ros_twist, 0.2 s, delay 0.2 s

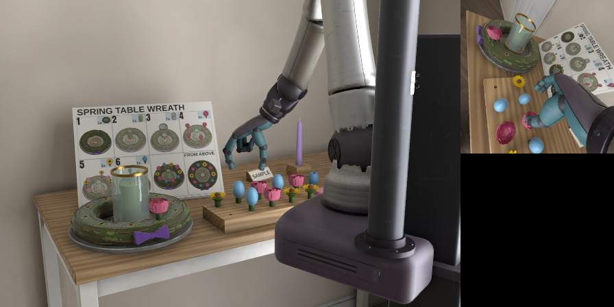R 454 -151 938, 0 0 -100, 89 45 1, 63, tips 15 8 124, 24 86 125, 6 86 125, -10 40 66, -21 39 60. Base. Camera -348 844 1273, 64 -74 -23, -76 -65 -1

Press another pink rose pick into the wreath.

twist: {linear: {x: -0.004, y: -0.018, z: -0.054}, angular: {x: 0.01, y: 0.00, z: -0.02}}
gripper: {position: 0.063}
thumb: {thumb_x: 0.000, thumb_y: 0.000, thumb_z: 0.000}
index: {index_x: 0.000, index_y: 0.000, index_z: 0.000}
middle: {middle_x: 0.000, middle_y: 0.000, middle_z: 0.000}
ring: {ring_x: 0.000, ring_y: 0.000, ring_z: 0.000}
little: {little_x: 0.000, little_y: 0.000, little_z: 0.000}
cmd_vel: {linear: {x: 0.000, y: 0.000}, angular: {z: 0.00}}
